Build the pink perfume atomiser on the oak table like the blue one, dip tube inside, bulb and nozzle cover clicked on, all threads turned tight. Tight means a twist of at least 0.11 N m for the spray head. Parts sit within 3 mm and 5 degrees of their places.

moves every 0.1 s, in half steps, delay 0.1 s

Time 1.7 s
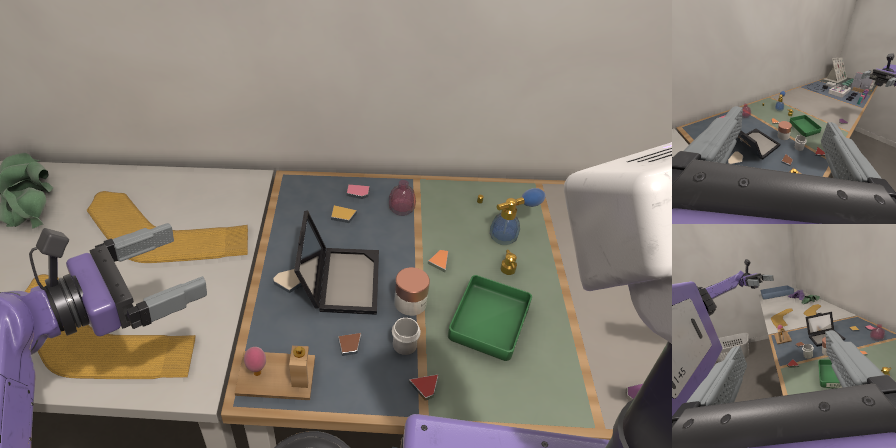C544 R605649365404507527526495596094e682672275 L452643385583507555555507417094e431658277

hold
B502500505
B508500519
B515500537
R498502505 L498502504 B521501552
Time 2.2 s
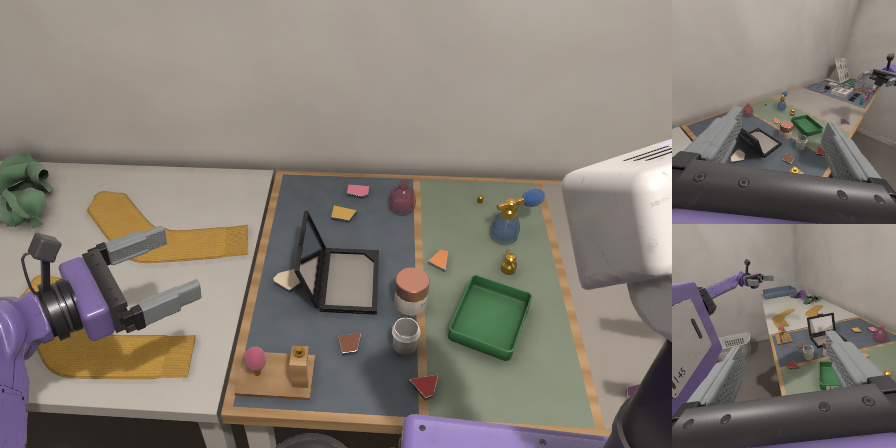C544 R602648368403507523523494597094e682672279 L449643383581507558558507419094e432658276

L496502503 B525501562
B526502565
B525501561
B521501552
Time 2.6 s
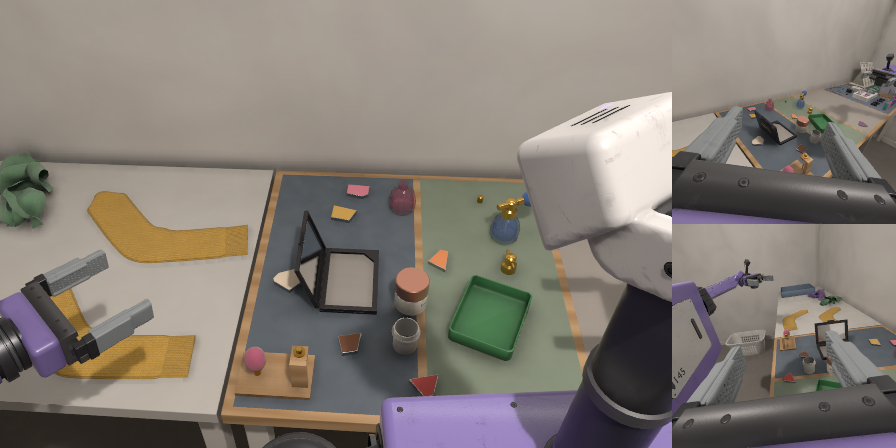C544 R587649387400507505504495600094e682672311 L433643373569507572572507431094e436658265

B516501538
B509500522
R503498497 L501498498
L503498500
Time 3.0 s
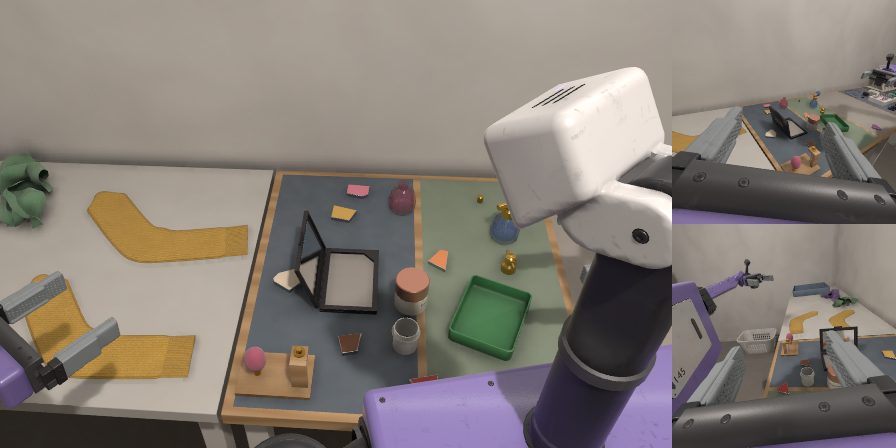C544 R577649396400507495495495600094e679672334 L425643367562507578578506438094e440658258

hold
hold
hold
hold
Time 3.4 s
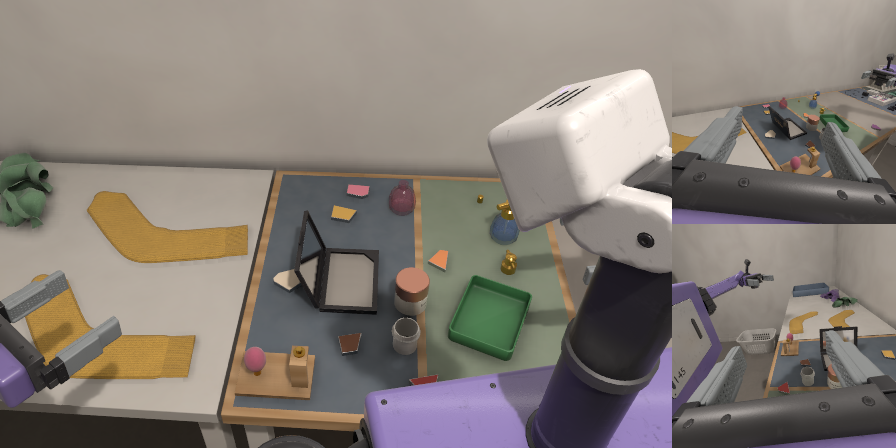C544 R578649395400507495495495600094e679672334 L426643368562507578578507438094e440658258

L501500498
hold
hold
hold
R483508501502498494500
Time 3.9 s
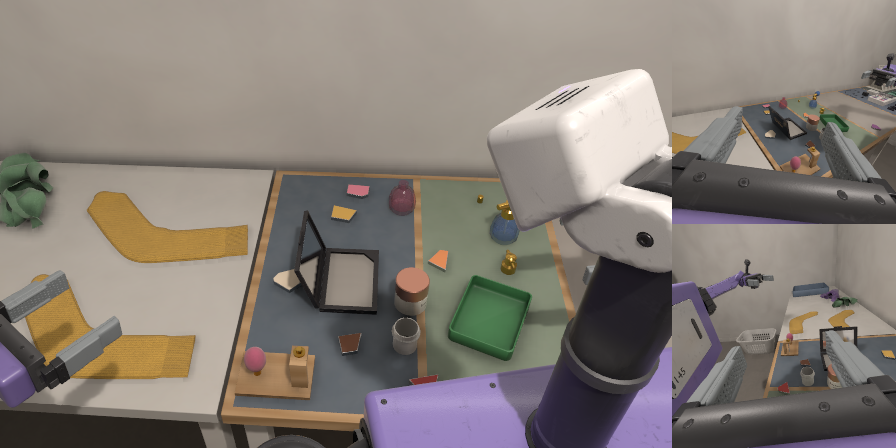C544 R578649395400507496495495600094e679672334 L426643368562507578578507438094e440658258

R465516501508494485500
R438528501512488474500
R418536503517484462500
R405546502519480451500
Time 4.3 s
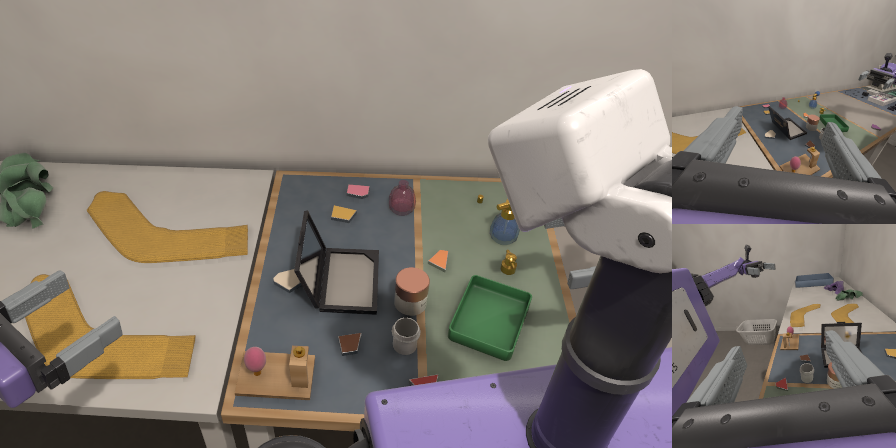C544 R571651396402516492490491599094e680666339 L426643368562507578578507438094e440658258

R400552505520478443500e459290626
R395554504521476439500
R391554503521472439500
R388554500517468441500e354342625
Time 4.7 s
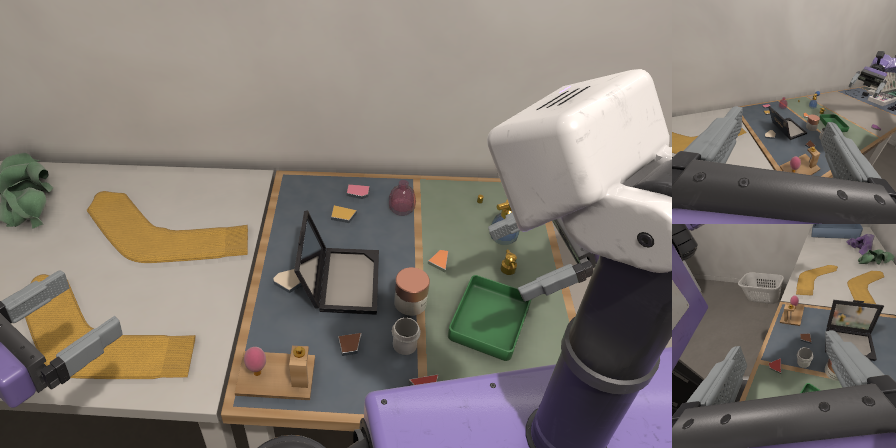C544 R555660396414548483473486595094e676634359 L426643368562507578578507438094e440658258

R385552501513466445500e334380618
R381552500507464453500
R377550498500462460500
R371548499494460473500e322502600
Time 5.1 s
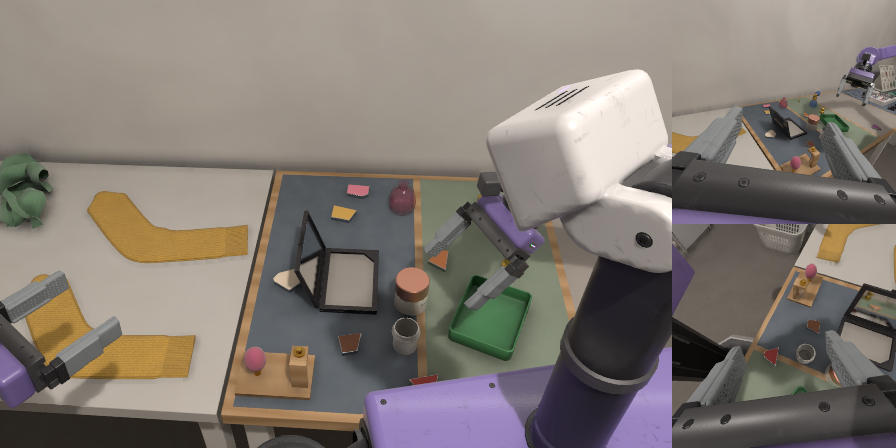C544 R536669397437573472451491587094e650611379 L426643368562507578578507438094e440658258

R367546498488460487500
R362544497483460498500
R364544495479462508500
R368540496480466514500
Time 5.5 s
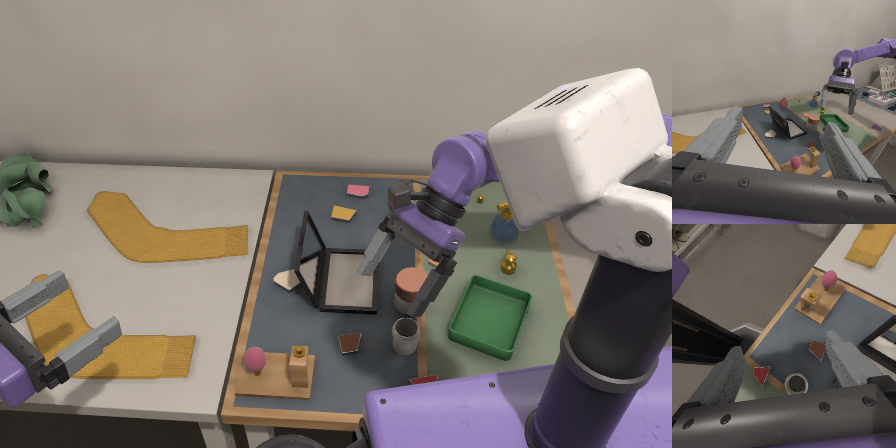C544 R515676397453575454432502573094e621614394 L426643368562507578578507438094e440658258

R378536497481470518500
R397530500486476519500
R415524500488482516500
R441518501492488512500
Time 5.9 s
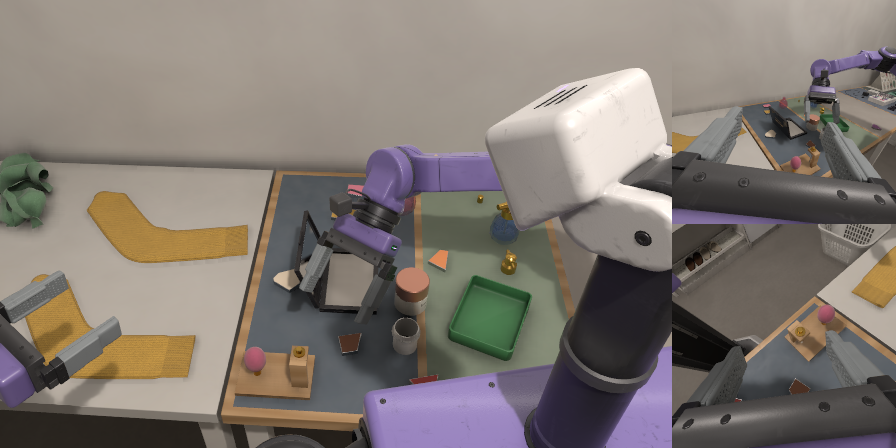C544 R495682396456566439420502560094e599628401 L426643368562507578578507438094e440658258

R459510501e453526493
R477506502498498506500e476510495
Re490500496
hold
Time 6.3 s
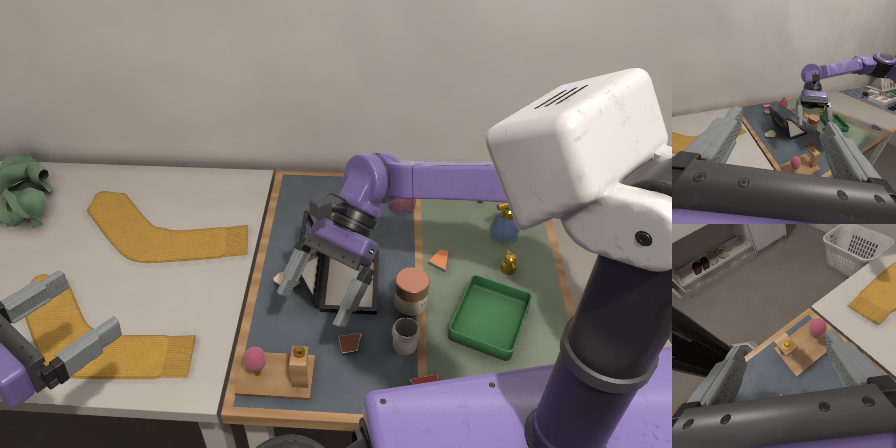C544 R488684397456562436418500557094e589634400 L426643368562507578578507438094e440658258

R502498501500500500500
hold
hold
hold
R497508495500500500460
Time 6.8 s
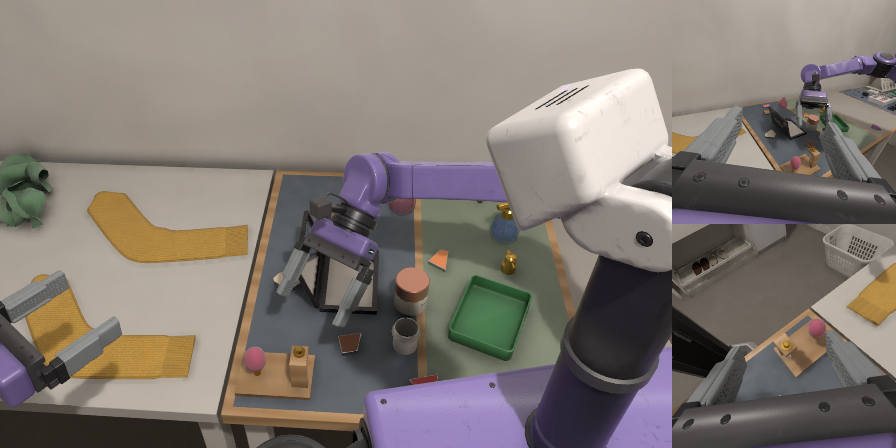C544 R488684397456562436418500557094e588634400 L426643368562507578578507438094e440658258

R494516489500500500460
R489530479500500500460
R484538473500500500472e495530503
R481544467e492536503
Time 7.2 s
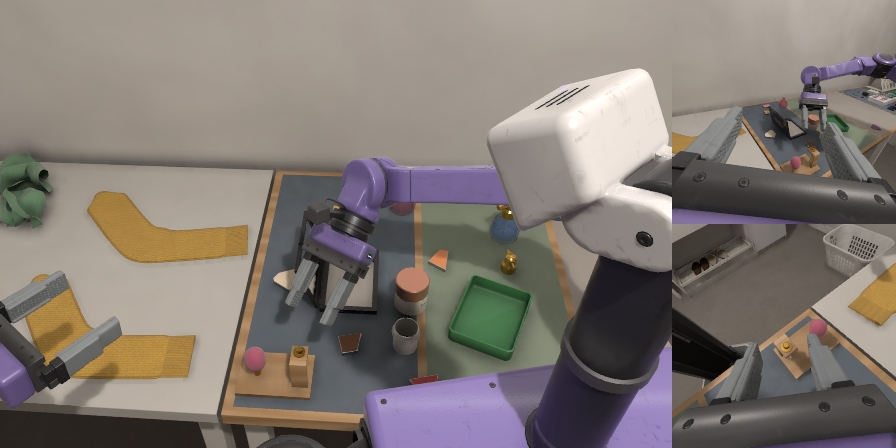C544 R487686395456562436418500557050e588635400 L426643368562507578578507438094e440658258

R479546469e490538502
R481542473
R486534477
R490524484
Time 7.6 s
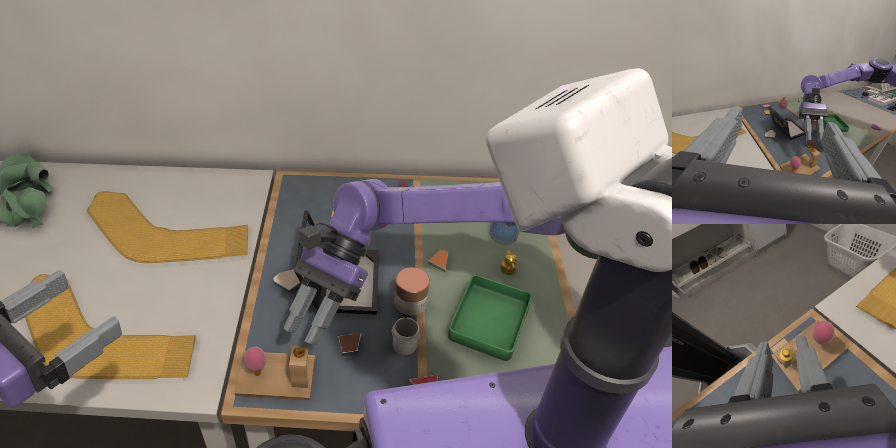C544 R484694390456562435418501557030e586641400 L426643368562507578578507438094e440658258

R494516489
R497510495
hold
hold
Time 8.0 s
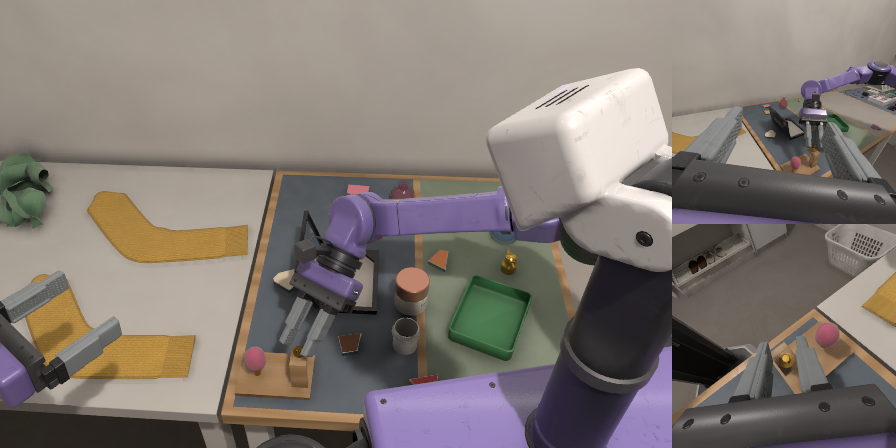C544 R483697388456562435418500557030e585643400 L426643368562507578578507438094e440658258

hold
R500500500500500500470
hold
hold
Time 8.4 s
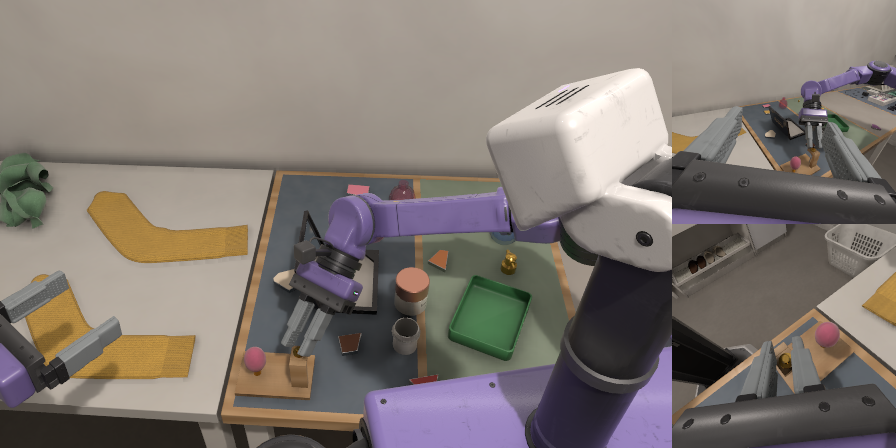C544 R483698388456562436418500557021e585643400 L426643368562507578578507438094e440658258

hold
R500496500 L503500503
R500480500 L510502516
R500456500 L519506536499498502500
R500426500 L533510563497498500500
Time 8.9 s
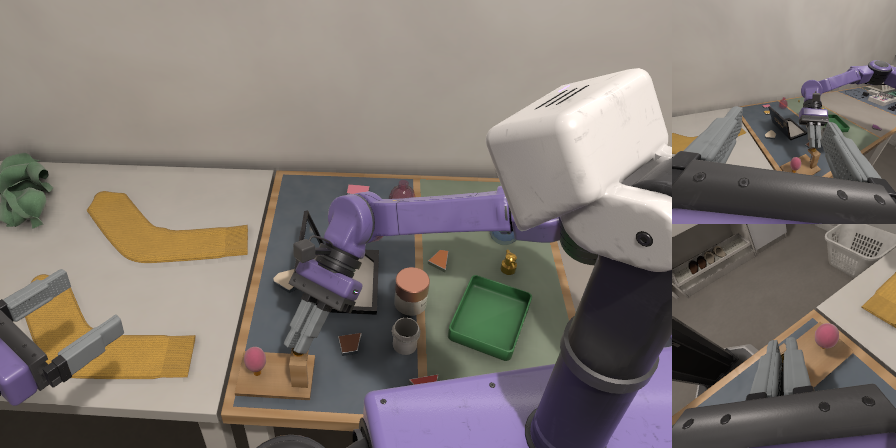C544 R482696388456562436418500557009e585643400 L427643369562507578578507438094e440658259

R504400501500502500500 L545514585496496502500
R516384509500512500500e540434500 L558518607496496502500
R534380522500526500500e572424502 L565522618496494502500
R562394536499540502500e615434508 L571522626493492502500
